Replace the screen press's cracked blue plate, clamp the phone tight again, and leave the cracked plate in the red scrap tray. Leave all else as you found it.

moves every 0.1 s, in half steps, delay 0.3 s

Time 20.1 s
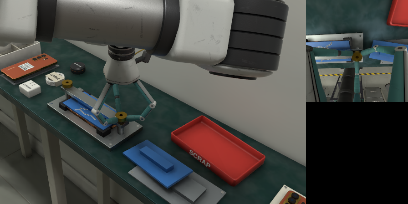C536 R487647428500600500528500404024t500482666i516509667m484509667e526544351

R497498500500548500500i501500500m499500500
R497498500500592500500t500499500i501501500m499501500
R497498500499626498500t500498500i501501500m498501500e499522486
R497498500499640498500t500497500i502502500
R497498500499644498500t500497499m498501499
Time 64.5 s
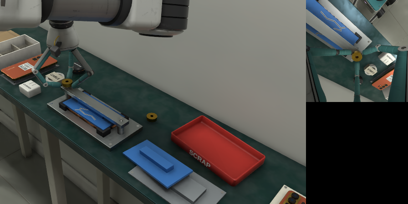C536 R447646464500600500420500561036t500476668i521512667m479512667e503553394

R497500500500646500500
R499498498500646500500
R497498500500646500500
R499498498500648500500e489544486
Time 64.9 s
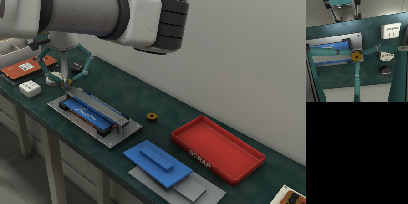C536 R447646464500600500491500600036t500476668i521512667m479512667e502559392

R497498500500648500500
R498498501500648500500
R497500500500646500500e482546486
R497500500500640500500t500503500i498499500m502498500
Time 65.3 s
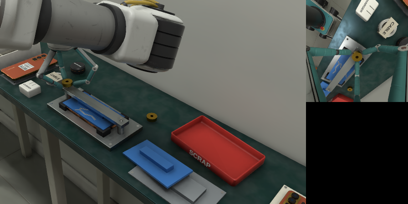C536 R447646464500600500567500574036t500476668i521512667m479512667e501566389

R497498500500600500500t500505500i496498500m504497500
R497498500t500505500i496498500
Rt500505500i496498500m504498500
R497498500499496498500t500500499i499500500m500500501
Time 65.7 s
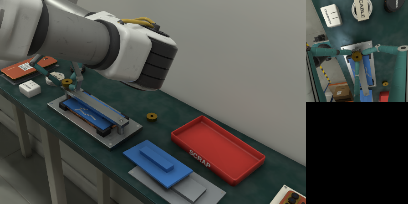C536 R447646464500600500600500496030t500479668i519511667m481511667e497575387

R497498500499450498500t500503498i497498498m503498498
R498498501500400500500t500506496i493496496m507495496e517462512
R498498501500364500500m507496496
R497498500500348500500
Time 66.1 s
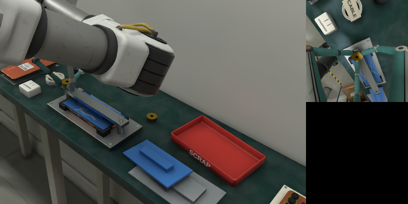C536 R447646464500600500600500490027t500480668i517510668m483510668e497576386

R497498500500344500500e521446514
R497496500500342500500t500506497i494495497m508497496
R497496500500340500500t500507497i493494496m509496496
R498498501500340500500e512448516
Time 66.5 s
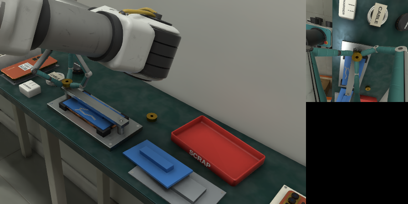C536 R447646464500600500581500559025t500482667i516510667m483509667e499570389

R497498500500340500500
R498496501500340500500m510496496
R497496500500340500500
R497496500500340500500
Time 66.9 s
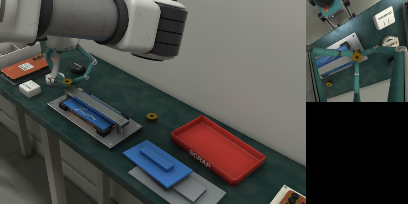C536 R447646464500600500505500600024t500482667i516510667m483509667e502562391

R497498500499342498500e502456516
R497498500499342498500
R497498500499342498500
R497498500500340500500
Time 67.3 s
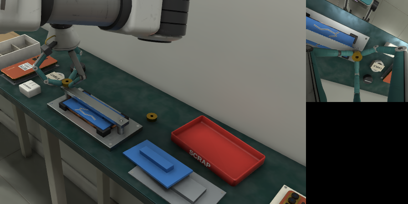C536 R447646464500600500425499566024t500482667i516510667m484509667e503555393

R497496500500340500500e500462513
R497498500500340500500
R497498500500340500500
R497498500500340500500
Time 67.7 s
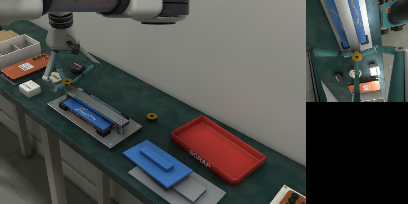C536 R447646464500600500402500483024t500482667i516510667m484509667e503548396

R497496500500340500500e496466511
R497496500500340500500
R497496500500342500500
R497498500502350499500
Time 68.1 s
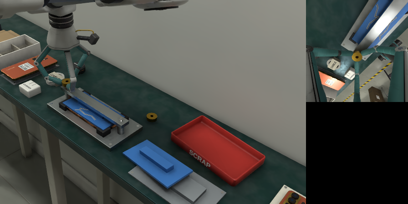C536 R447646464500600500452500412024t500482667i516510667m484509667e503543398

R497498500502390499500
hold
R498498501500476500500t500505498i493495496m508497495
Rt500504499i495495497m506498496
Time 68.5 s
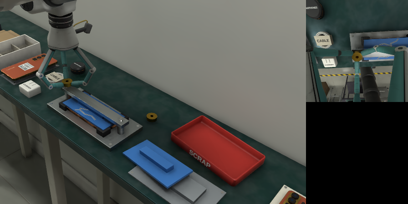C536 R447646464500600500536500407024t500482667i516510667m484509667e502538399

hold
hold
hold
Rt500502499i497498498m504498498
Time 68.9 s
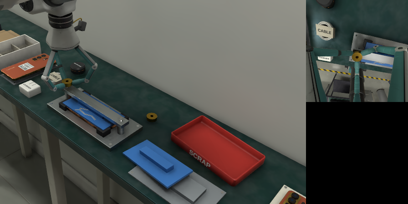C536 R447646464500600500552500414025t500482667i516509667m484510667e502537400

R497498500500508500500t500499500i499500500m501500500
R497498500500548500500i501500500m499500500e502502499
R497498500500592500500t500498500i501500500m499501500
R497498500500626500500t500498500i502501500m498501500
R497498500500640500500t500497500i502502500m498501500
R499498498499644498500t500497500i503502500m498501500e502522493
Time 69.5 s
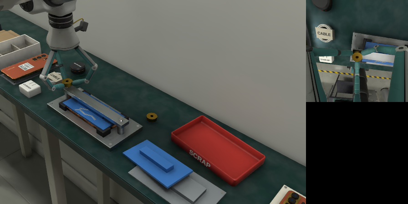C536 R447646464500600500540500408028t500480667i518510667m483511667e502537399

R497498500500646500500i502501500m498501500
R497498500498646501500
R497500500500648500500
R497498500500648500500e501530492
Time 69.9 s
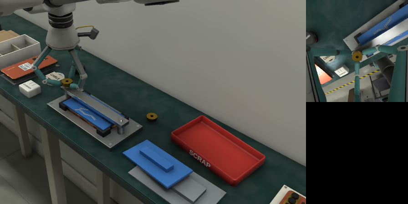C536 R447646464500600500465500406034t500476667i521512667m480512667e503541398

R497500500500648500500
R497498500500646500500
R499498498500646500500
R500498500500646500500e502532486
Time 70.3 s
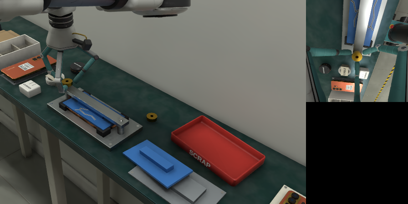C536 R447646464500600500407500463036t500476667i521512667m479512667e503545397

R497498500500648500500
R497498500500648500500
R497498500500648500500e496538488
R497500500500646500500
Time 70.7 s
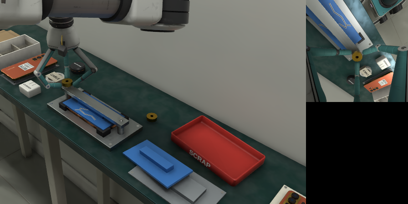C536 R447646464500600500410500543036t500476667i521512667m479512667e503551394

R498498501500646500500
R497500500500648500500e493538488
R497498500500648500500
R497498500500648500500
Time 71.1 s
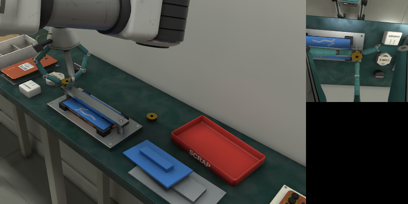C536 R447646464500600500471500596036t500476667i521512667m479512667e503557392

R497498500500646500500
R497498500500646500500e487544487
R497498500500646500500
R497500500500648500500
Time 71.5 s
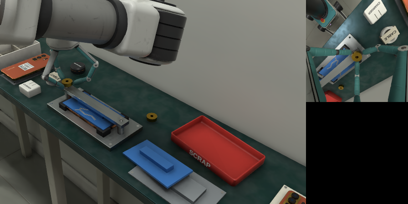C536 R447646464500600500559500580036t500476667i521512667m479512667e501565390

R497498500500640500500t500503500i497499500m502498500e482544486
R497498500500600500500t500505500i496498500m504497500
Rt500505500i496498500
Rt500505500i496497500m504498500
